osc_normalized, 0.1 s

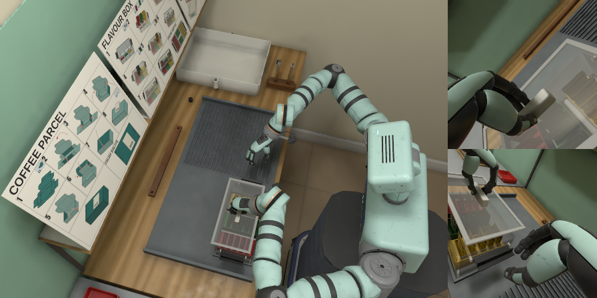R 491 -111 178, -17 30 -94, 86 50 0, 24, tips 13 21 105, 18 57 106, 3 58 105. L 515 83 161, 2 0 -100, -100 0 -2, 11, tips 13 -28 104, 18 -52 105, 3 -52 105. Base. Camera 472 567 1343, 11 -51 -85, -97 -26 2

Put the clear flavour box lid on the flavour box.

[0.000, 0.000, 0.000, 0.000, 0.000, 0.000, 0.40, 0.000, 0.000, 0.000, 0.000, 0.000, 0.000, 0.000, 0.000, 0.000, -0.017, -0.002, -0.014, 0.000, 0.000, 0.000, 1.00, 0.000, 0.000, 0.000, 0.000, 0.000, 0.000, 0.000, 0.000, 0.000, 0.000, 0.000, 0.000]
